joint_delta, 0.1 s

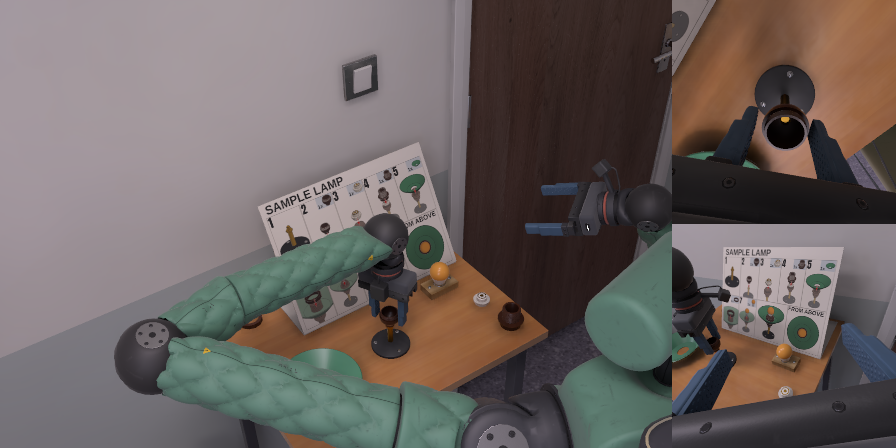R joints 50 22 -26 143 -126 83 19, 567 15 274, 54 79 -29, 84 -54 9, 110. L joints -45 109 51 137 -77 84 -157, 515 336 89, -1 0 -100, -60 -80 0, 51. Torso joints 471. Camera -622 494 1220, 79 -5 -61, -11 -99 -7

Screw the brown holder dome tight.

R498500500500499499499500 L503500495501501496770500 T501
